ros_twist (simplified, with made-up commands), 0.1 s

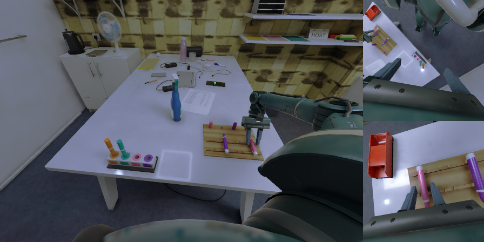R 319 -556 38, -42 28 -86, 58 82 -1, 34. L 287 -31 613, 0 0 -100, 0 100 0, 110. Base. Head -30 41. Camera 103 -42 555, 66 -37 -65, -49 -87 0

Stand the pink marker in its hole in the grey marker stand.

right_twist: {linear: {x: 0.000, y: 0.008, z: -0.019}, angular: {x: 0.00, y: 0.00, z: 0.00}}
right_gripper: {position: 0.034}
left_twist: {linear: {x: 0.000, y: 0.000, z: 0.000}, angular: {x: 0.00, y: 0.00, z: 0.00}}
left_gripper: {position: 0.110}
cmd_vel: {linear: {x: 0.000, y: 0.000}, angular: {z: 0.00}}
head: {pan: 0.00, tilt: 0.00}
